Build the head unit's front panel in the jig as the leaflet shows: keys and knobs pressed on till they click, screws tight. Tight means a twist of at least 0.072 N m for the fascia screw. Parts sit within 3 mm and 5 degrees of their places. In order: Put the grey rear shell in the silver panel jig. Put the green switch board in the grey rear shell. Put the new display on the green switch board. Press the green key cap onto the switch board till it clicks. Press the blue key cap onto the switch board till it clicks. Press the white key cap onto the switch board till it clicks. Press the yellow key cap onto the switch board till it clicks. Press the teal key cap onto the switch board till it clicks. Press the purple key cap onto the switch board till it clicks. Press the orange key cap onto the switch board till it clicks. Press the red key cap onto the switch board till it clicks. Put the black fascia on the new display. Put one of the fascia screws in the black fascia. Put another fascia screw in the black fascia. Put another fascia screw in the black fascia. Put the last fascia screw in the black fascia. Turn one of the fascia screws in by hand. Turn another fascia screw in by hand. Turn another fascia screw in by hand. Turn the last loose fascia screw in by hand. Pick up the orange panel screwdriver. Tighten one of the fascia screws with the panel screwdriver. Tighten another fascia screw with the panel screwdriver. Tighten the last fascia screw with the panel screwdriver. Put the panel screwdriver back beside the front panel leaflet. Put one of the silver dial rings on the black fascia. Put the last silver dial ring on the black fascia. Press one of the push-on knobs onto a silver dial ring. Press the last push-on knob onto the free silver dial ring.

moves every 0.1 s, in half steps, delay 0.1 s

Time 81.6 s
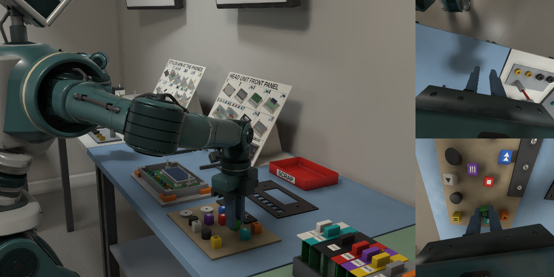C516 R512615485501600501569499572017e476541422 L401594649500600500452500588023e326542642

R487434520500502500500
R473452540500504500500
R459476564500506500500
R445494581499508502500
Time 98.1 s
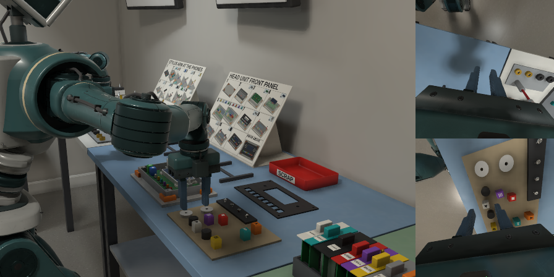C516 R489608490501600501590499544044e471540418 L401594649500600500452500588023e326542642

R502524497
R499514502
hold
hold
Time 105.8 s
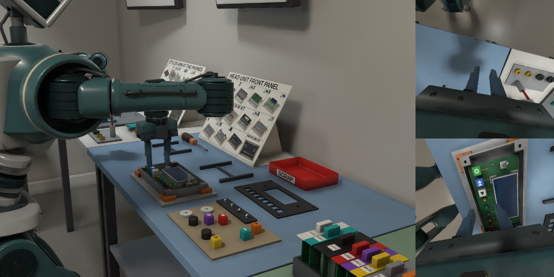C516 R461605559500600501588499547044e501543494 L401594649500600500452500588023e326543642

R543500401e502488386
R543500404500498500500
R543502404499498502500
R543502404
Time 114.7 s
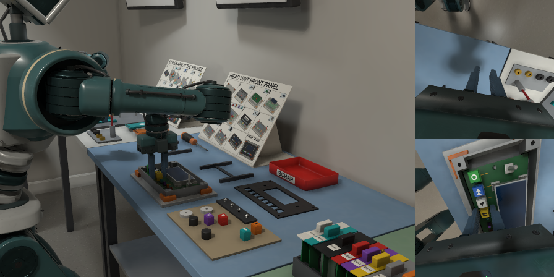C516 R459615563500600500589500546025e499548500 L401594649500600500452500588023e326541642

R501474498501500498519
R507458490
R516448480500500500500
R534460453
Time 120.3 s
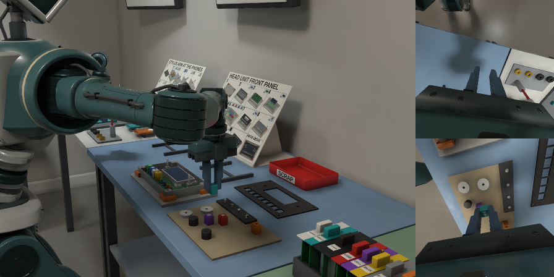C516 R498602508501600500588499548017e485539432 L401594649500600500452500588023e326541642

R437500586e550500584
R437500586e546500589
R437500586e541502597
R440500585e533502604
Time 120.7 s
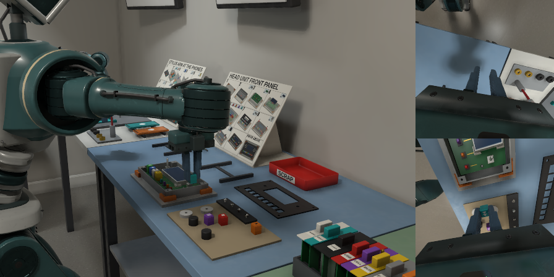C516 R485602526501600500588499547017e496539450 L401594649500600500452500588023e326542642

R439500587e526502612
R440500585e517502610
R439500584
R443504577
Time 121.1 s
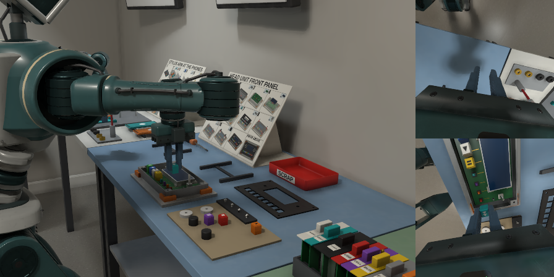C516 R471602545501600500588499547017e502540473 L401594649500600500452500588023e326542642

R450510570
R467528545
R483542522502502501500
R496538507
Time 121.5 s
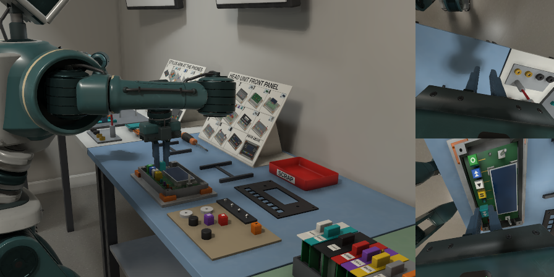C516 R462606557500600500588500547017e501542492 L401594649500600500452500588023e326542642

R499528502
R500514500
R500506500
hold
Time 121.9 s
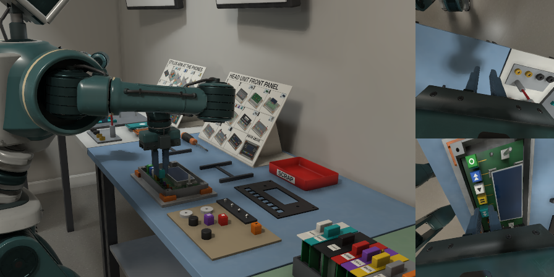C516 R462611558500600501589500546017e501546494 L401594649500600500452500588023e326542642

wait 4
R501502498
R501508498501498498500
R500514500
R500518500498500499500
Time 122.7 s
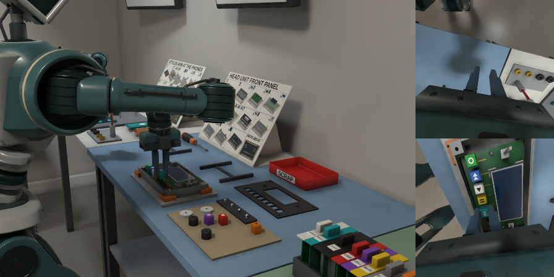C516 R462612558500600501588499547017e501546493 L401594649500600500452500588023e326542642

R500518500
R500518500500500500500
R500516500
R500518500
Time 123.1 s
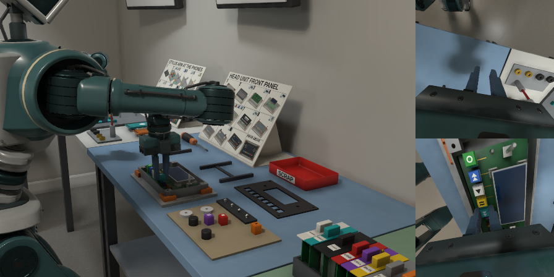C516 R462615558501600501588499547017e501548494 L401594649500600500452500588023e326542642

hold
R501518498
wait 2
R501510498
R501502498500500500515
R501500498500500500508
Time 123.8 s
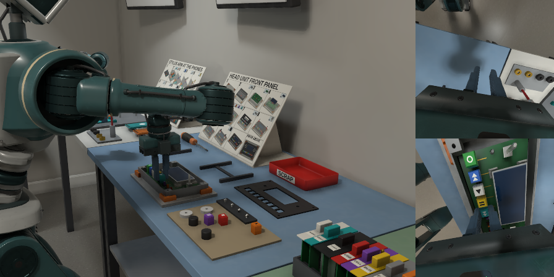C516 R462615558501600501588499547017e501548494 L401594649500600500452500588023e326542642

hold
hold
R500498500
R499488502
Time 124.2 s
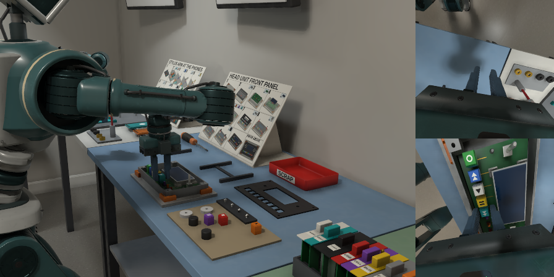C516 R462615558501600501588499547025e501548493 L401594649500600500452500588023e326542642

R500476500500500500519
R504460493
R511450483e505464482
R525462459500498500500e509470451 Le498494499
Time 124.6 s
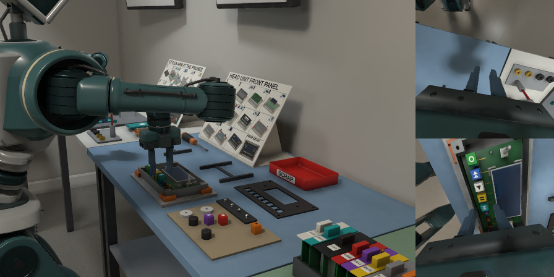C516 R463609557501600501588499547044e501545493 L401594649500600500452500588023e326542642

R538480436
R549492420500498500500
R551500414499496502500
R551502414
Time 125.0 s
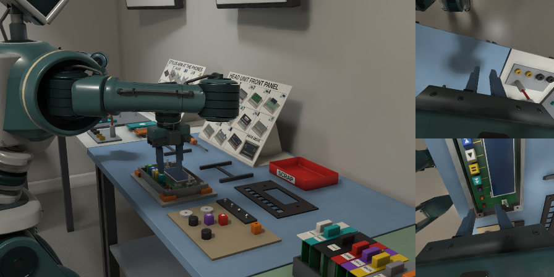C516 R471605543501600501588499548044e502541477 L401594649500600500453500588023e326541642

R552500412498498499500
R552500412498496499500
R552500412
R552502412500498500500
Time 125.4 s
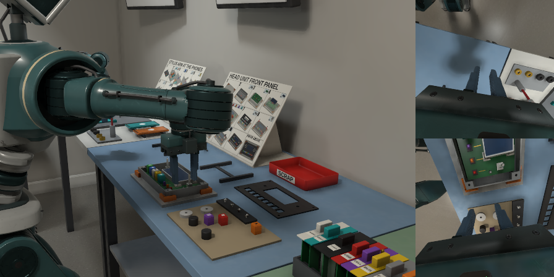C516 R483605524501600501586499551044e497541452 L401594649500600500452500588023e326541642

R552502412500498500500
R550502415500496500500
R546506425
R534522446
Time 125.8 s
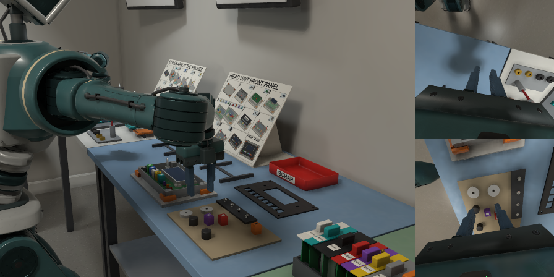C516 R494605505501600501585499552044e485540432 L401594649500600500452500588023e326541642

R520536470
R509534487
R502524497
R500512500
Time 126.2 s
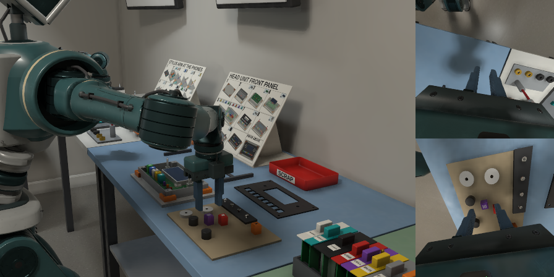C516 R497611499501600501585499553044e481541426 L401594649500600500452500588023e326541642

R500506500
hold
hold
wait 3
R499506502499498502478
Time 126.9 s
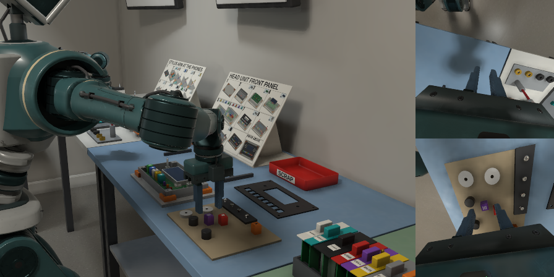C516 R497613499501600501585499552044e481541427 L401594649500600500452500588023e326541642

R498512503
R499522502
R500528500498498499500
R500526500
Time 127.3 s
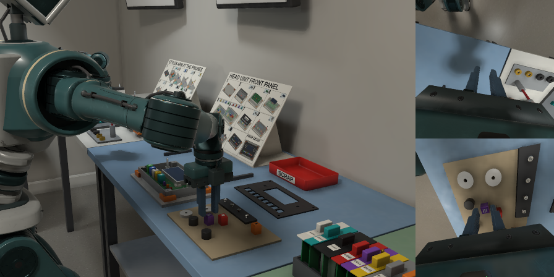C516 R497616500500600500585500553022e482541428 L401594649500600500452500588023e326541642

R500518500
R500510500
hold
R500500500
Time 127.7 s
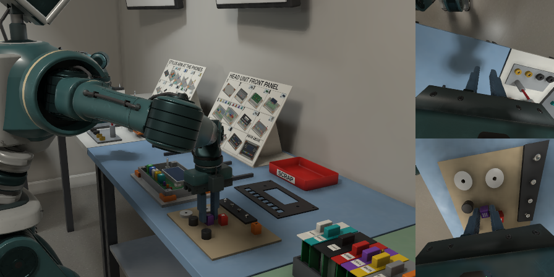C516 R497620500500600500584500554022e483542429 L401594649500600500452500588023e326541642

R500500500500500500478
hold
hold
hold
R500496500
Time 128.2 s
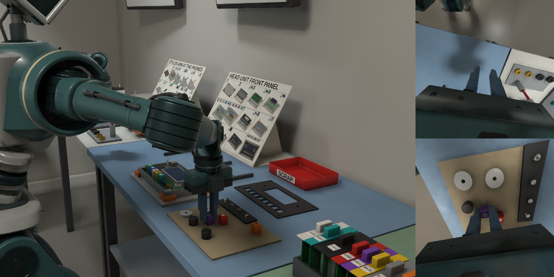C516 R497620500501600500584500554017e483542429 L401594649500600500452500588023e326541642

R500486500
R500470500
R499446502
R497430505
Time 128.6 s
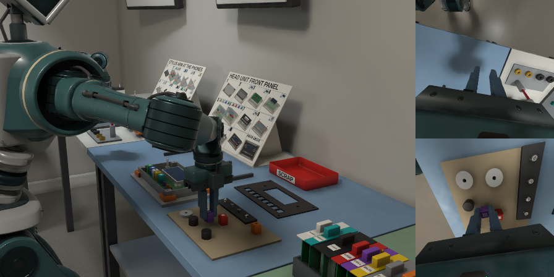C516 R497616500501600500584500554017e482542428 L401594649500600500452500588023e326541642

R489436519500502500500
R477452538e523492523
R463474562500502500500e543492551
R452492581500504500500e557494572
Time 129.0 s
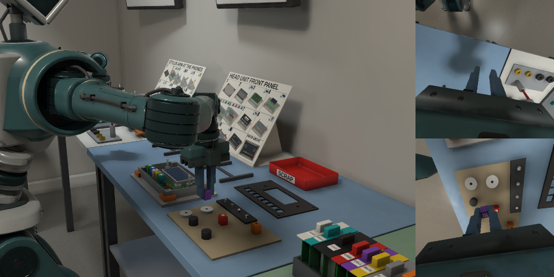C516 R494603504501600500585499553017e483540429 L401594649500600500452500588023e326541642

R445500589e558498590
R444500590502504501500e554498599
R444500590502504501500
R446500591502504501500
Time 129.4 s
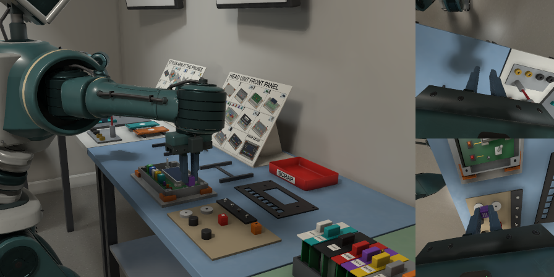C516 R483602522501600500586499551017e495539448 L401594649500600500452500588023e326541642

R446500591502504501500
R444500590500504500500
R449504584501504498500
R456512576
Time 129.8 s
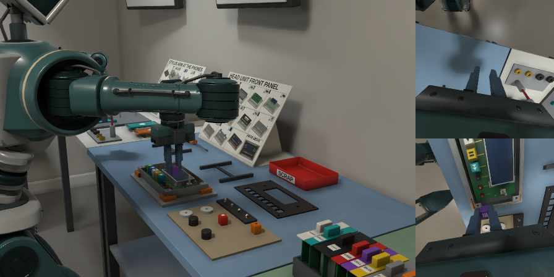C516 R471602541500600500588500548017e502540473 L401594649500600500452500588023e326541642

R471528550502502501500e498512561
R484540523e496516531 Le502504501
R496538507e499516509
R499528502
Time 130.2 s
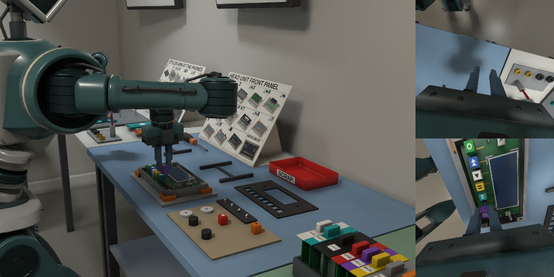C516 R464607553500600500588500547017e502542488 L401594649500600500452500588023e326540642

R502514501
hold
hold
hold
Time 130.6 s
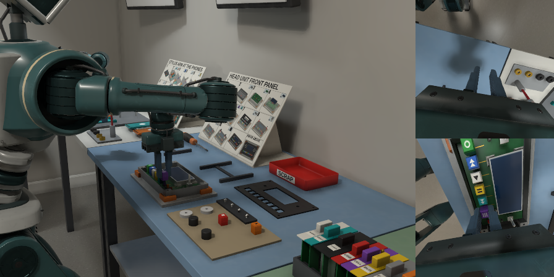C516 R464611553500600500588500547017e502545488 L401594649500600500452500588023e326541642

R500500500
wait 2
R501504498
R501508498
R501512498
R501516498
R499520497
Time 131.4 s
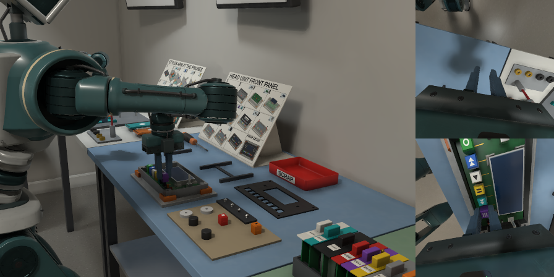C516 R465613553500600500588500547017e502545488 L401594649500600500452500588023e326541642

R499520497
R500516500
R500516500
hold
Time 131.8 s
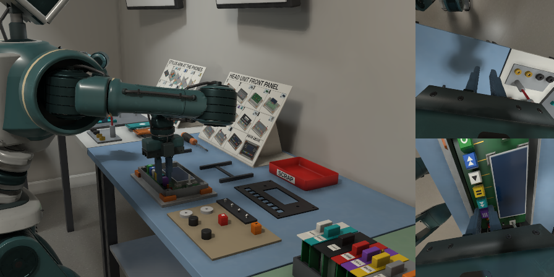C516 R464615553500600500588499547017e502547488 L401594649500600500452500588023e326541642

hold
R501510498
R501504498500500500515
R501502498501500498508
hold
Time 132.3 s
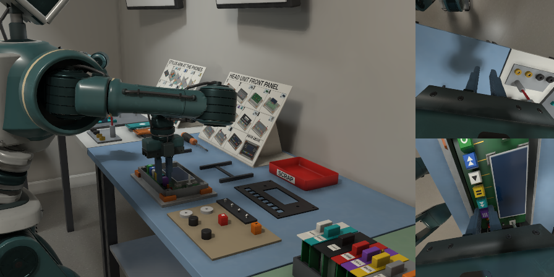C516 R465615553500600500588500547019e502547488 L401594649500600500452500588023e326541642

hold
R499496502
R499486502
R501474498500500500519
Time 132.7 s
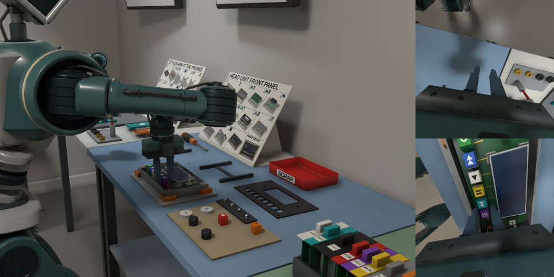C516 R465615553501600501588499547025e502547488 L401594649500600500452500588023e326541642

R508458491
R518448481
R537460460499502502500
R559482438
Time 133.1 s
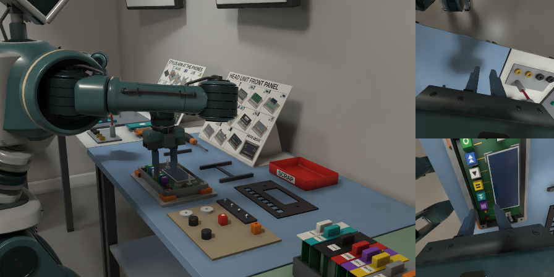C516 R466607551501600501588499547044e502543484 L401594649500600500452500588023e326541642

R570496424
R574498419500502500500
R575500418e476488392
R576500419
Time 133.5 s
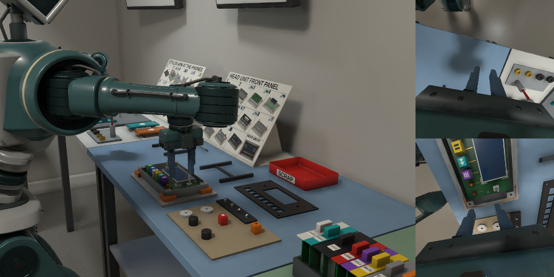C516 R481605535500600501589499545044e500541463 L401594649500600500453500588023e326541642

R575500420500502500500
R574500419
R575502418498502499500
R576500419498502499500
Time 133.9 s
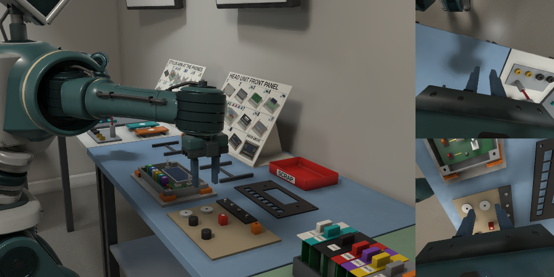C516 R497605518500600501590499544044e493540442 L401594649500600500452500588023e326541642

R576500419
R575500418500502500500
R574502419
R569506426498502499500
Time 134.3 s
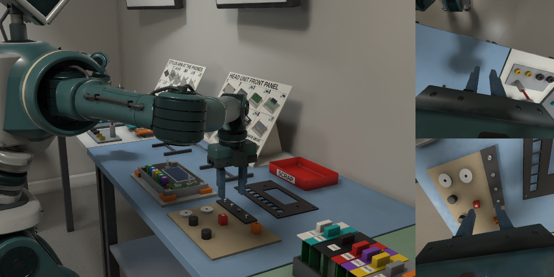C516 R513605500500600501590499543044e484540430 L401594649500600500452500588023e326541642

R551520445
R532534466
R514534486
R504526498
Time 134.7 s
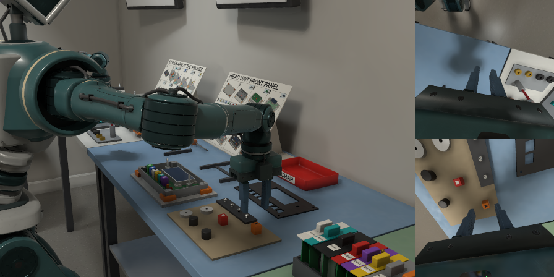C516 R525609488500600501591499542044e481540427 L401594649500600500452500588023e326541642

R499514502
hold
R500502500
hold
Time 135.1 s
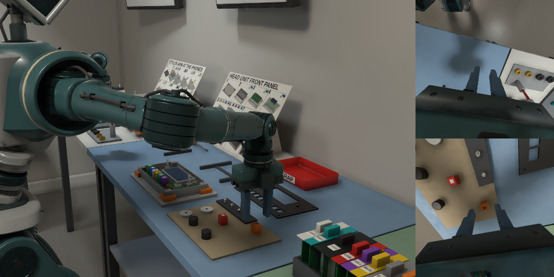C516 R525612488501600500591499543044e482541427 L401594649500600500452500588023e326541642

hold
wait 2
R500506500502500501483
R498512499
R499522497
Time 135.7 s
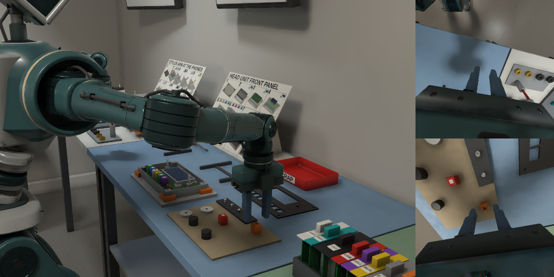C516 R525613488500600501591499542034e482541427 L401594649500600500452500588023e326541642

R501528498
R500526500
R500518500
R500510500
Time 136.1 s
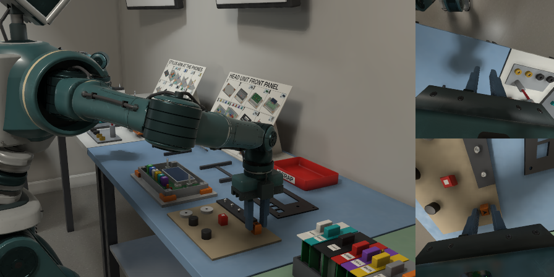C516 R525619488500600501591499542027e482541428 L401594649500600500452500588023e326541642

hold
hold
R500500500500500500473
hold
